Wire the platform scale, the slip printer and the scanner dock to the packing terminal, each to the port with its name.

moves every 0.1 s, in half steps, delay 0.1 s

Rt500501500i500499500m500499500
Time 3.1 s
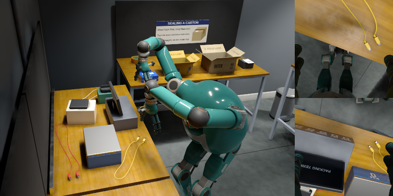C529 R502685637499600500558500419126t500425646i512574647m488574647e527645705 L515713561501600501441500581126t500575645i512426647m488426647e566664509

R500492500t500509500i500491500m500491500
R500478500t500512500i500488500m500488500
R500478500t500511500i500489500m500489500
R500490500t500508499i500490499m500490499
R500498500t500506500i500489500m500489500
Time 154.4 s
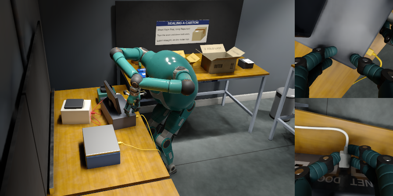C529 R489746657493600501550505414009t500487644i512512646m488515647e453670716 L487734626487598512565499576023t500518645i512481646m488473650e566676607

R481500491 Lt500503501m500507498
R483500490 Lt500504501m500508497
Lt500504502m500509497
Lt500504502m500510496
Lm500511496
R486502493 L502514499m500512496
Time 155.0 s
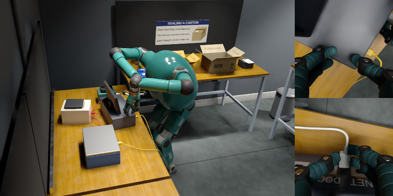C529 R488746657493600501549505413009t500488644i512512646m488515647e453669716 L486734626488598513565498576023t500519644i512481646m488475648e566676607

R500500500 L496494506499498498500t500505503m500513496
R515500509499500503500 L489476516499494498500m500513496
R516500522500496500500 L479478533501492502500t500503502m500513496
R506500530500490500500 L477492543501490502500t500498499m500507497
R496500530500490500500 L487512525500492500500m500497501
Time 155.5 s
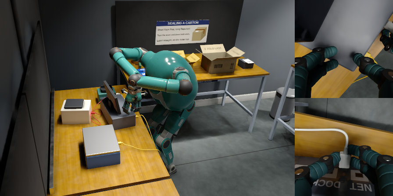C529 R490746659491600501550505414009t500488644i512512646m488515647e453668716 L484731629488598513562497579023t500523647i512481646m488486645e563675607

R495500524500492500500 L499520507m500494502
R497500512500494500500 L504522500m500494502
L504520500
L504520500m500496502
Lm500496503
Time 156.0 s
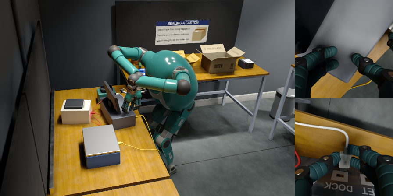C529 R490746664491600500556505417009t500488644i512512646m488515647e450667720 L482733633486598512559498581020t500520645i512481646m488484644e561676607

L506520498m500495503
Lm500495504
Lm500494504
hold
Lm500493504
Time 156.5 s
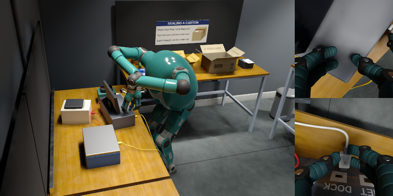C529 R489746664491600500556505417009t500488644i512512646m488515647e450667720 L481733633486598512559499581020t500520645i512481646m488484645e561676607

Lm500492505
Lm500491505
hold
Lm500490505
Lm500489505
hold
Lm500489505
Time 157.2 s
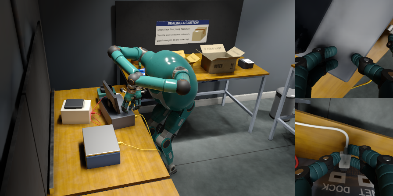C529 R489746664491600500556505417009t500488644i512512646m488515647e450667720 L481733633486598511560499580021t500521646i512481646m488483646e561676607

Lm500488505
hold
Lm500487505
hold
Lm500487505
Lm500486505
hold
Lm500486504
